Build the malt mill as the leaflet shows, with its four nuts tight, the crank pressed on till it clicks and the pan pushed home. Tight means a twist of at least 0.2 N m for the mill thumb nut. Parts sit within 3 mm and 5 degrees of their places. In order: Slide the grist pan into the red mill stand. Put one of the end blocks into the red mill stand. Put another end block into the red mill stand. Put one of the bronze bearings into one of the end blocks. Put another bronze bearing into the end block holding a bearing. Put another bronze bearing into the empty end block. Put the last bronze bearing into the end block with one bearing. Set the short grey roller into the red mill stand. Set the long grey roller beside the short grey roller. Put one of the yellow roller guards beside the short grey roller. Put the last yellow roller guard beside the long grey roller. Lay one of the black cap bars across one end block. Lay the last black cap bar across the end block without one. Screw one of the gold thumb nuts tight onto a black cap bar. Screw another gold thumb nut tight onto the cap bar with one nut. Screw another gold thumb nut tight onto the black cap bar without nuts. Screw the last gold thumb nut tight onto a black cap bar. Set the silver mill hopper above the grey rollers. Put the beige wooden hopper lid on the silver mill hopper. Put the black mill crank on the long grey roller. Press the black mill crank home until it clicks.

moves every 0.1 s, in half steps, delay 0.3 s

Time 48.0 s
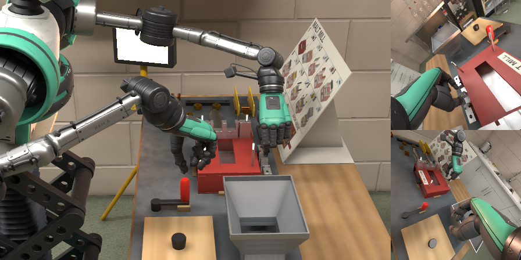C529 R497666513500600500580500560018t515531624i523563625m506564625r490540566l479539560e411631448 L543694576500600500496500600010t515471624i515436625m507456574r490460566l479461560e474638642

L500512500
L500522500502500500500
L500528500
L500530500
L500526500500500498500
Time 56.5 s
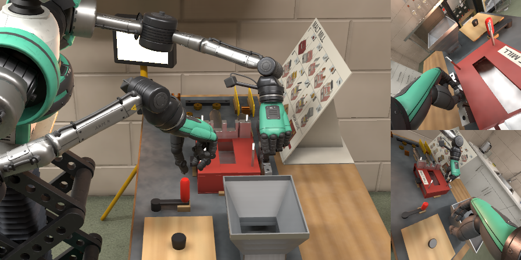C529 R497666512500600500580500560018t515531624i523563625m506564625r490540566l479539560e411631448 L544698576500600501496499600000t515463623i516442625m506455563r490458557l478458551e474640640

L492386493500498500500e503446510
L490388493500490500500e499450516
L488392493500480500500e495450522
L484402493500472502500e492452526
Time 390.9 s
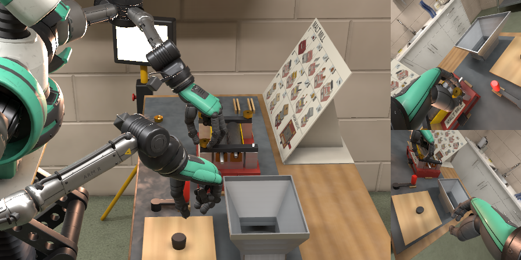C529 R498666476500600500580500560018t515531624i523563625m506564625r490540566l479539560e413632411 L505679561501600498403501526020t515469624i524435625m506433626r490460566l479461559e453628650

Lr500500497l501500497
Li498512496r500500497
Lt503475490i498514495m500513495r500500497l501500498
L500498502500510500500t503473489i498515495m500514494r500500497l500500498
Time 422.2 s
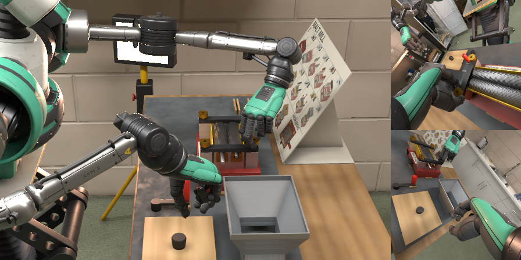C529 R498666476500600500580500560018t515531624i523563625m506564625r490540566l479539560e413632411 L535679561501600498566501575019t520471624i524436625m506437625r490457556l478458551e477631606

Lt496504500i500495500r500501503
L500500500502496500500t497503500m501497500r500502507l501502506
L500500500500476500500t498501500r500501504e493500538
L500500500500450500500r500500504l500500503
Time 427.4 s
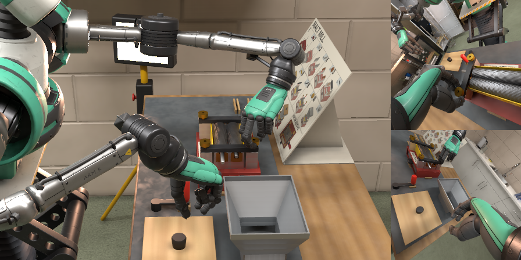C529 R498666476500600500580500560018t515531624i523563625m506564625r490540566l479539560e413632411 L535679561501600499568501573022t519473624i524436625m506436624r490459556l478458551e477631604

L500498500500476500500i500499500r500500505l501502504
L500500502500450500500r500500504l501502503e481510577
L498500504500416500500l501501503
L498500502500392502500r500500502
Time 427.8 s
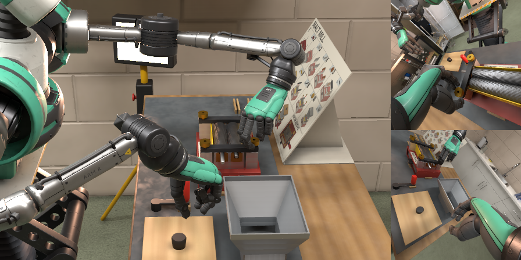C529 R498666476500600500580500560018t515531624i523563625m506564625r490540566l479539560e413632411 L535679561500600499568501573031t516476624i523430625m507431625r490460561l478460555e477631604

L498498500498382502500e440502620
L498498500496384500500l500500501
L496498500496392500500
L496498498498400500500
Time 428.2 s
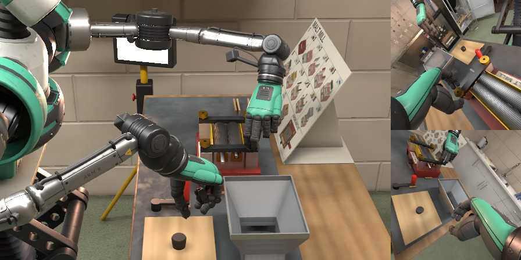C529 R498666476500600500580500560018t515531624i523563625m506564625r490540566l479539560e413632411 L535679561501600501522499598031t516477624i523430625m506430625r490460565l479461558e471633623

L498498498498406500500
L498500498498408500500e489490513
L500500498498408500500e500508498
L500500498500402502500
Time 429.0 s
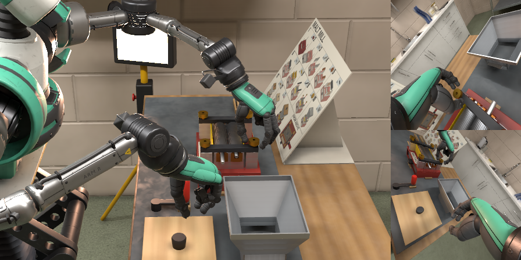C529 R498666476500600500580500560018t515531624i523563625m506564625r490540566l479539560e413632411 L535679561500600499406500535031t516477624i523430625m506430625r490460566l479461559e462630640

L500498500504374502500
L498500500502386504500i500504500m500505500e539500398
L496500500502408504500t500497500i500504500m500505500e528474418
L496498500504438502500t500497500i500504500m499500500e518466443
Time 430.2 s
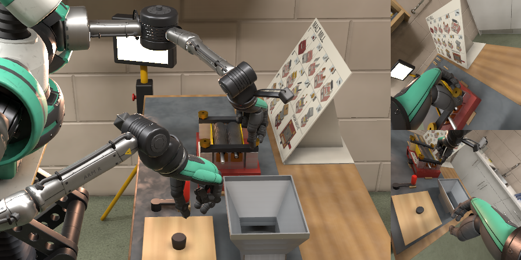C529 R498666476500600500580500560018t515531624i523563625m506564625r490540566l479539560e413632411 L535679561500600499461499408019t515470624i524437626m506434625r490460566l479461559e477626608

L498500502500624498500t501483494i498509497m499508497r500500497
L500500502498624498500t501480493i498510497m500509497r500500497l500500498
L500500502498620498500t501479493r500500497l500500498e446504581
L502500502498614498500t500479493l500500498
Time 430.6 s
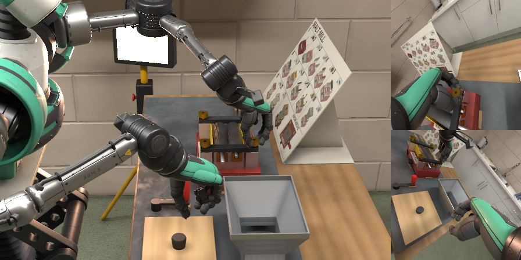C529 R498666476500600500580500560018t515531624i523563625m506564625r490540566l479539560e413632411 L535679561500600499415499447016t516469624i524439625m506436625r490460563l479461556e472622623

L502498502498604498500r500499497l500499498
L504498502496594498500
L504500502498588500500
L506498502498588500500r499499499l500499499
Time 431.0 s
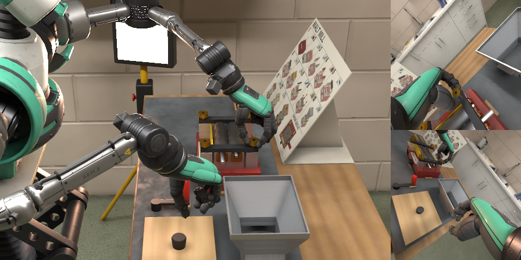C529 R498666476500600500580500560018t515531624i523563625m506564625r490540566l479539560e413632411 L534679561500600500404500529016t516469624i523440625m507436625r491460559l479461553e463623638

L506498500498590498500
L508498501498596498500
L508498501498608500500r500499499l500499499
L508500499498618500500
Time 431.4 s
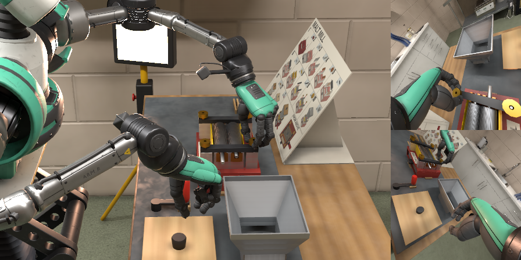C529 R498666476500600500580500560018t515531624i523563625m506564625r490540566l479539560e413632411 L534679561500600501441500581016t516469624i523440625m507437625r490459557l479460552e462627640

L506500496498622500500t497480493
L506498496498610500500t498490497i499505498m500504498
L504498496500586500500t499500500i500501500m499500500r500501501l500501501
L504498494500554500500t499501500i499500500m500499500
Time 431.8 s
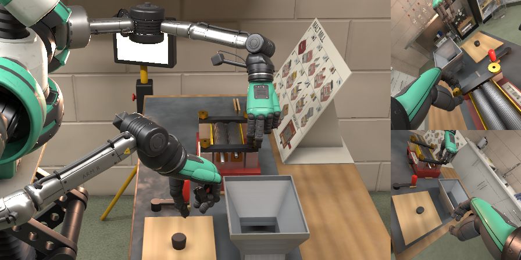C529 R498666476500600500580500560018t515531624i523563625m506564625r490540566l479539560e413632411 L534679562501600500511500599016t519469624i524439625m507437625r490458556l478458551e469633628

L502498494500524500500t498502500i499500500m500499500
Lt498502500i499499499m500497500
Lt498502499i500498499m500496500
Lt497504499i500494499m500495500r500500503l501500502
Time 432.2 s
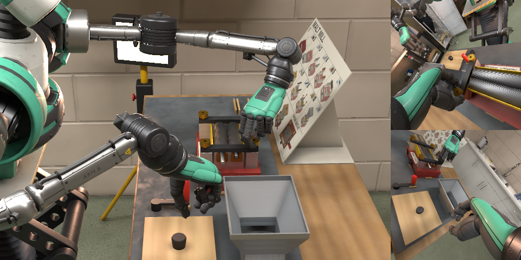C529 R498666476500600500580500560018t515531624i523563625m506564625r490540566l479539560e413632411 L535679561501600499566500575019t520471624i524436626m506436625r490459557l478459551e477631606

Lt496504500r500501504l501501505
L498500500500496502500t497502500i500497500
L500500500500476502500r500500505l500501502
L500500500500450500500r500500504l500500502e481508575
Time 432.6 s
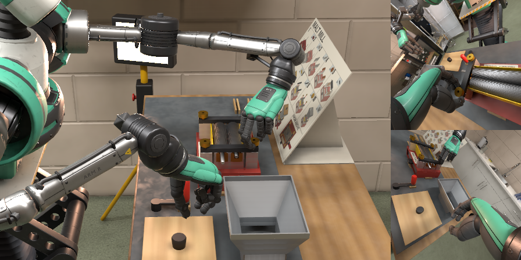C529 R498666476500600500580500560018t515531624i523563625m506564625r490540566l479539560e413632411 L535679561501600499568501573026t518474624i524433625m507432625r490459558l478459552e477631604

L500500502500416500500r500499503
L498500502500392502500r500500502
L498500502498382502500l500500502e440504620
L498498500498384500500
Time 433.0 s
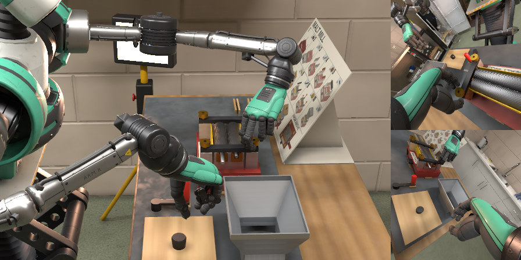C529 R498666476500600500580500560018t515531624i523563625m506564625r490540566l479539560e413632411 L535679561501600499555500583031t515476624i524430625m507430625r490460564l478460556e476632611

L496498500498392500500r500500501
L496498498498400500500
L498498498498406500500l501501501
L498500498498408500500e489490513
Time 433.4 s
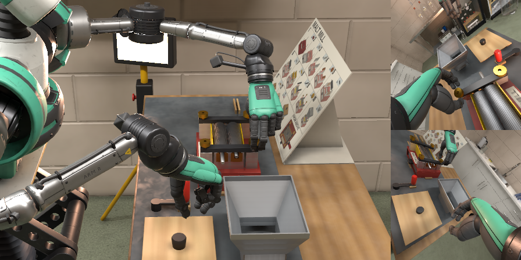C529 R498666476500600500580500560018t515531624i523563625m506564625r490540566l479539560e413632411 L535679561500600501481499598031t515476624i524430625m507430625r490460565l478460559e466632634

L500500500500408500500e500508500
L500498500500404500500
L500500498500394500500
L502498498502384500500
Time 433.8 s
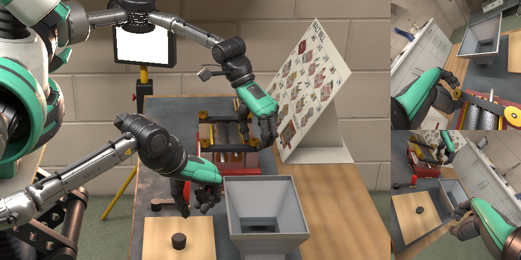C529 R498666476500600500580500560018t515531624i523563625m506564625r490540566l479539560e413632411 L535679561500600500423500564031t515476624i524430625m507430625r490460566l479461560e461628641

L502500498502378502500e551500421
L500500500502376502500t500497500i500503500m500504500
L500500500504374502500i500504500m500505500
L498500500504384502500t500497500i500504500e541500397
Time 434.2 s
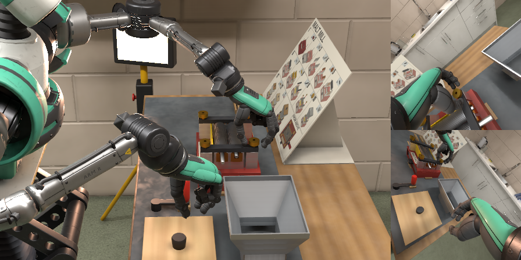C529 R498666476500600500580500560018t515531624i523563625m506564625r490540566l479539560e413632411 L535679561500600498400500496031t515476624i524430625m507430625r490460566l479461560e466630635

L498500498502406502500t500497500i500504500m500505500e530478414
L498498500502436502500i500504500m499500500e518468441
L496498500502468502500t500497501i500504501
Lt500497500i500504500
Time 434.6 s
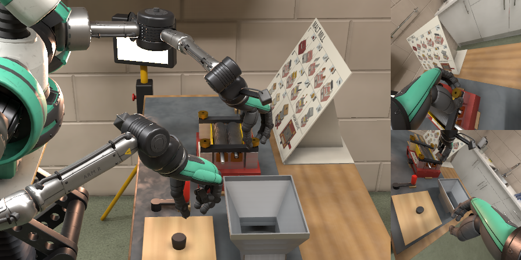C529 R498666476500600500580500560018t515531624i523563625m506564625r490540566l479539560e413632411 L535679561501600498437499422024t515473624i524434625m507434625r490460566l479461560e475631615

Lt500496500i500501500m500501500
L500500500500508502500t500495500e500488506
L500500500500530500500t500495499i499505499m500503499r500500499l500500499e494470526
L500500502500560500500t501487496i499510497m500508497r500500497l500500498
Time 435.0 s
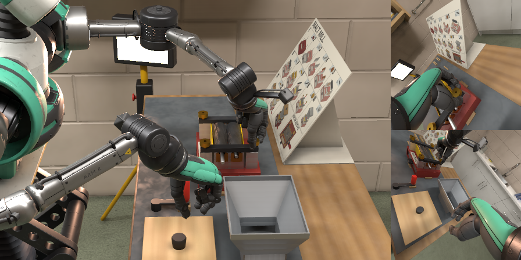C529 R498666476500600500580500560018t515531624i523563625m506564625r490540566l479539560e413631411 L535679561501600499463499407020t515470624i524437626m506433626r490460566l479461560e477627607

L498500502500592500500t501485495i499510497m500509497l501500497
L498500502500614500500t501484495m500508497r500500497
L498498502498624498500t501482494i498509497m500508497r500500497l501499497
L500500502498624498500t501480492i498510496m500508496r500500497
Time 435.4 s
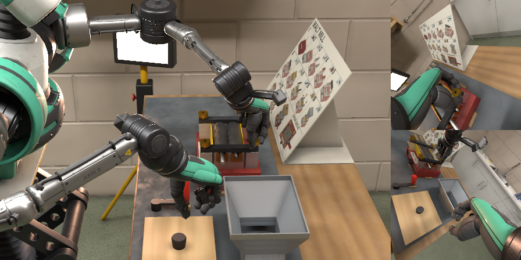C529 R498666476500600500580500560018t515531624i523563625m506564625r490540566l479539560e413632411 L535679561500600499444499417016t516468624i524439626m506434625r490460565l479461559e476623612

L500500502498622498500t501478492m500509496r500500497l500500498e448502581
L502498502498616498500r500500497l500500498
L502498502498604498500t500479492l500500498
L504498502498594498500m499508497r499499497l500499498
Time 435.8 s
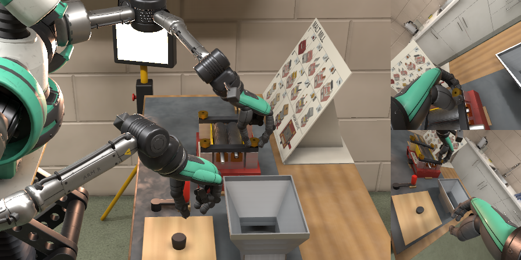C529 R498666476500600500580500560018t515531624i523563625m506564625r490540566l479539560e413632411 L535679561500600499401500485015t517468624i524440625m506436625r490460561l479460555e468623632

L506498502498590498500
L506498502498590498500
L508496501496588498500m500507497r500499499l500499499
L508496501498596498500
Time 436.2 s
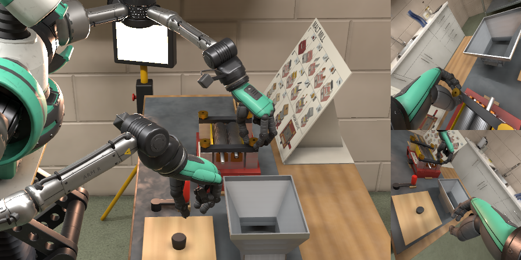C529 R498666476500600500580500560018t515531624i523563625m506564625r490540566l479539560e413632411 L534680561500600500418499557015t517468624i524441625m506436624r490460558l479460553e462624641

L508498499498608498500
L508498499498618500500t496479492r500498499l500499499
L508498497498622500500
L506496494498612500500t497489497i499506499m500503499r500499500
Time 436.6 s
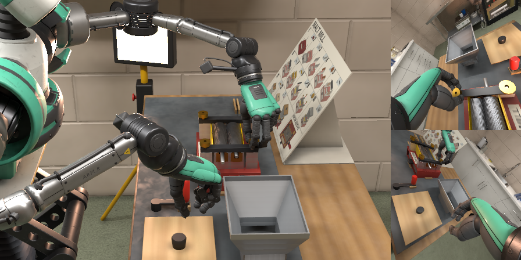C529 R498666476500600500580500560018t515531624i523563625m506564625r490540566l479539560e413632411 L534680561500600500468500595015t519469624i524440625m506437624r490459557l478459552e464630637

L506496494498588500500t500501500i500501500m500501500r500501501l500501501
L504496494498558500500i500500499m500499500
L502498494500528500500t498502500i499500499r500501500
Lt498501500i499500499m500497500
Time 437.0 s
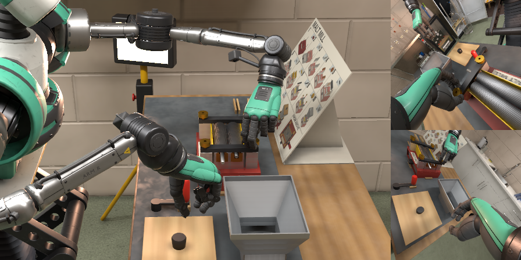C529 R498666476500600500580500560018t515531624i523563625m506564625r490540566l479539560e413632411 L534680562501600499547500588015t520468624i525439625m506437624r490457556l478458551e474633616

Lt498502500i499499500m500497500
Lt496504500i499494500m500495501r500502502l501500501
Lt494505500i499493500r500501506l500500503
Li499495500r500501506l500501503
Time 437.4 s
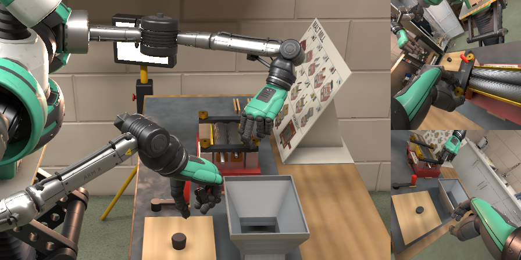C529 R498666476500600500580500560018t515531624i523563625m506564625r490540566l479539560e413632411 L535679561500600499569501573021t521472624i525436625m506436624r490458557l478459552e477631604

L500498500500498500500t498501500i500499500l501503504
L500498500500478500500r500500502l501502503
L500500502500452500500r500500502l501501503e481508573
L498502504500418500500r500500502
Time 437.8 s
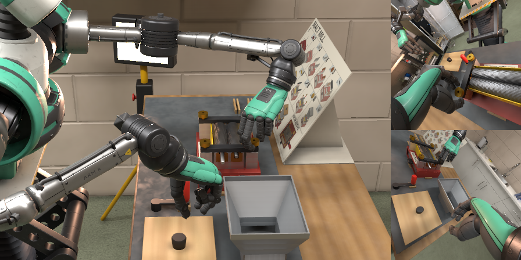C529 R498666476500600500580500560018t515531624i523563625m506564625r490540566l479539560e413632411 L535679561500600499569501573031t516477624i524430625m506431625r490460562l478459554e477631603

L498500502500392502500r500500502l500500502
L498500502498382502500e442504622
L498498500498384500500
L496498500498392500500
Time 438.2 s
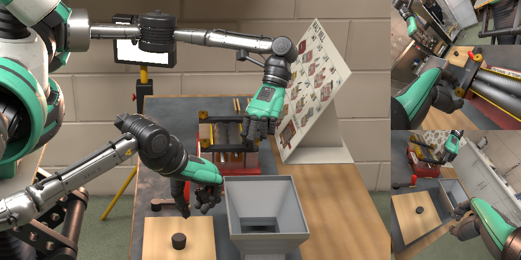C529 R498666476500600500580500560018t515531624i523563625m506564625r490540566l479539560e413631411 L535679561501600500543500590031t515477624i524430625m506431625r490460564l479462558e474632616

L498496498496400500500
L498498498498406500500
L498500498498408500500e487486515
L498500498500408500500e498506502
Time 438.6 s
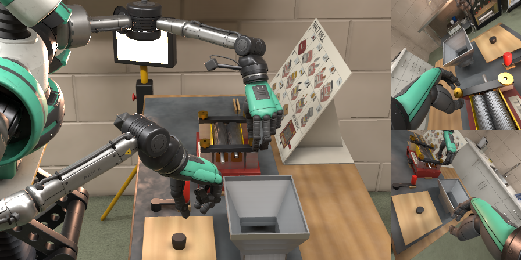C529 R498666476500600500580500560018t515531624i523563625m506564625r490540566l479539560e413632411 L535679561500600501465499594031t515477624i524430625m506431625r490460566l478462559e464631637

L500500500500404500500
L500500500500394500500
L502500500502384502500
L500500498502378502500e551500421
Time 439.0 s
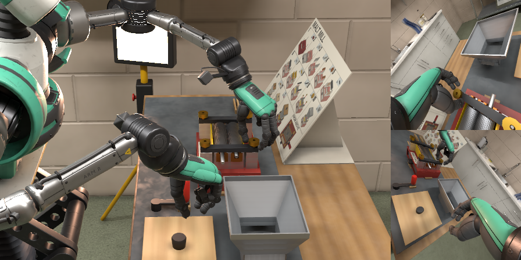C529 R498666476500600500580500560018t515531624i523563625m506564625r490540566l479539560e413632411 L535679561500600499415500552031t515477624i524430625m506431625r490460566l478462559e461629641

L500500498502376502500t500496500i500503500m501504500
L500498500504376502500t500495500i500504500m501505500
L498502500504382502500t500495500i500505500m500505500e543504395
L498500500504404502500t500496500i500505500m500505500e532480412
